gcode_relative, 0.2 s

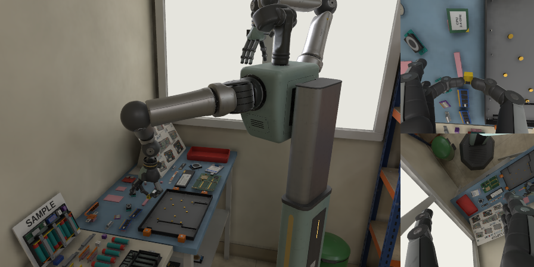R 292 -179 604, 0 0 -100, 0 100 0, 126, tips 0 -75 145, 23 74 147, 0 74 147, -23 74 147. L 436 369 47, 10 3 -99, -94 -33 -10, 10, tips 0 16 129, 23 -78 145, 0 -12 131, -23 -78 145. Base. Camera -615 1116 790, 66 -67 -34, -71 -70 0

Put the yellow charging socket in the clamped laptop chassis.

T1 G91 G1 X-0.2 Y0.4 Z0.1
T2 G91 G1 X-36.2 Y28.8 Z-0.6 A0.3 B0.3 C2.7 S0.0
